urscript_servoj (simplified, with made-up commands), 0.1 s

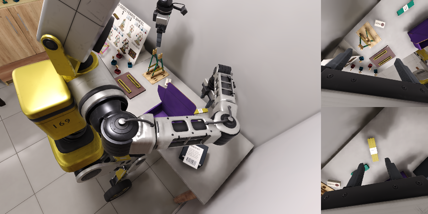R joints 81 27 -90 71 84 -84 63, 537 -155 111, -1 0 -100, -32 -95 0, 53. L joints 100 41 -81 96 99 -104 11, 455 180 302, 0 0 -100, -71 -71 0, 110. Torso joints 339. Base. Camera 3 -394 783, 38 40 -83, 83 -55 11
right: servoj([1.4133, 0.4756, -1.5627, 1.2455, 1.4632, -1.4710, 1.1033])
right: rq_move(131)
left: servoj([1.7393, 0.7114, -1.4218, 1.6678, 1.7266, -1.8120, 0.1987])
left: rq_move(0)
set_torso([0.339])
set_base([0.000, 0.000, 0.0000])

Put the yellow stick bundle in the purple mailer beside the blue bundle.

right: servoj([1.3458, 0.4407, -1.5708, 1.1637, 1.4222, -1.3994, 1.0752])
set_base([0.000, 0.000, -0.0002])
